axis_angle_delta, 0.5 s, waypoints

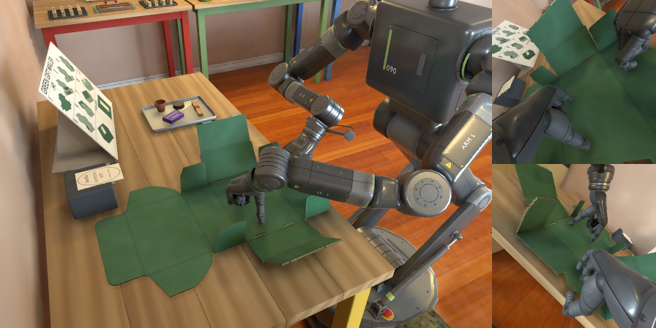R 357 -50 780, 12 2 -99, 97 22 12, 29, tips 16 16 107, 16 78 108, 6 44 75, -10 40 66, -21 39 60. L 534 13 795, 1 2 -100, -20 98 2, 61, tips 16 3 126, 15 -101 125, 6 -43 70, -10 -41 62, -22 -39 56. Base. Camera 855 657 1463, -35 -73 -59, -90 44 -1

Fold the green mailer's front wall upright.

right position: 1.8 0.0 0.8; rotation: 0.32 -0.94 0.06 3.2; gripper: 3.0; thumb: 0.0 0.0 0.0; index: 0.0 0.1 0.1; middle: 0.0 -0.1 0.0; little: 0.0 -0.1 0.0
left position: -1.0 0.4 -1.9; rotation: 0.94 0.33 0.10 3.6; gripper: 5.9; thumb: -0.1 -0.1 0.0; index: 0.0 0.6 0.2; middle: 0.0 0.0 0.1; ring: 0.0 0.0 0.1; little: 0.0 0.0 0.0
base: 0.0 0.0 0.0
